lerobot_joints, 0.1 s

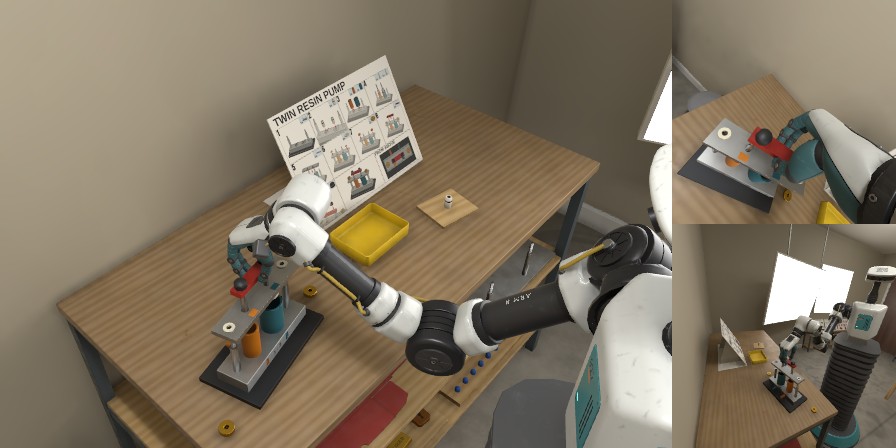R joints 41 4 93 -4 -97 11, 594 -281 218, 0 0 -100, 97 -24 0, 19, tips 15 29 124, 23 64 125, 6 64 125, -10 43 56, -22 42 51. Torso joints 383. Base. Camera 258 480 1061, 17 -73 -66, -97 -23 0
{"j1.pos": 41.3, "j2.pos": 4.2, "j3.pos": 92.8, "j4.pos": -4.2, "j5.pos": -96.6, "j6.pos": 10.6, "grip.pos": 20, "thumb_x.pos": 15.5, "thumb_y.pos": 29.4, "thumb_z.pos": 124.2, "index_x.pos": 23.5, "index_y.pos": 64.0, "index_z.pos": 125.1, "middle_x.pos": 6.3, "middle_y.pos": 63.6, "middle_z.pos": 125.3, "ring_x.pos": -10.5, "ring_y.pos": 43.0, "ring_z.pos": 55.7, "little_x.pos": -22.1, "little_y.pos": 41.6, "little_z.pos": 50.7, "t1.pos": 383.4, "forward.pos": 0.0, "left.pos": 0.0, "turn_left.pos": 0.0}

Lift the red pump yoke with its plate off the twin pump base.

{"j1.pos": 47.0, "j2.pos": 5.4, "j3.pos": 81.9, "j4.pos": -3.0, "j5.pos": -91.3, "j6.pos": 10.4, "grip.pos": 5, "thumb_x.pos": 16.2, "thumb_y.pos": 43.5, "thumb_z.pos": 119.6, "index_x.pos": 22.6, "index_y.pos": 57.3, "index_z.pos": 123.1, "middle_x.pos": 5.4, "middle_y.pos": 55.8, "middle_z.pos": 122.3, "ring_x.pos": -10.7, "ring_y.pos": 43.3, "ring_z.pos": 55.5, "little_x.pos": -21.6, "little_y.pos": 41.6, "little_z.pos": 50.6, "t1.pos": 383.6, "forward.pos": 0.1, "left.pos": 0.0, "turn_left.pos": 0.0}
